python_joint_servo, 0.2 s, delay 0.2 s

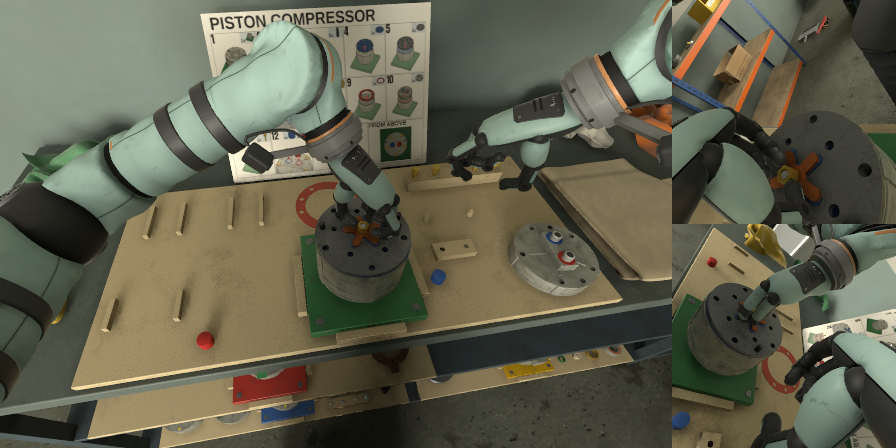R joints 97 87 -65 116 138 -69 -2, 474 -184 199, 0 0 -100, 34 94 1, 18, tips 14 18 90, 14 61 91, 5 37 63. L joints 87 30 -47 91 136 -104 -12, 454 -45 138, 0 0 -100, 51 86 0, 9, tips 15 -24 90, 15 -55 92, 6 -37 62. Torso joints 154. Base. Head -1 37. Camera 207 -3 459, 63 -1 -78, -2 -100 0
right.servo_j([1.687, 1.526, -1.137, 2.028, 2.410, -1.209, -0.032])
right.gripper.move(0.018)
right.move_thumb(0.014, 0.018, 0.090)
right.move_index(0.014, 0.061, 0.091)
right.move_middle(0.005, 0.037, 0.063)
left.servo_j([1.519, 0.525, -0.818, 1.580, 2.377, -1.817, -0.207])
left.gripper.move(0.009)
left.move_thumb(0.015, -0.024, 0.090)
left.move_index(0.015, -0.055, 0.092)
left.move_middle(0.006, -0.037, 0.062)
torso.move(0.154)
base.move(0.000, 0.000, 0.000)
head.move(-0.017, 0.646)

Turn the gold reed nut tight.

right.servo_j([1.686, 1.525, -1.138, 2.030, 2.407, -1.206, -0.031])
left.servo_j([1.480, 0.611, -0.825, 1.770, 2.090, -1.611, 0.167])
left.gripper.move(0.008)
left.move_index(0.014, -0.054, 0.091)
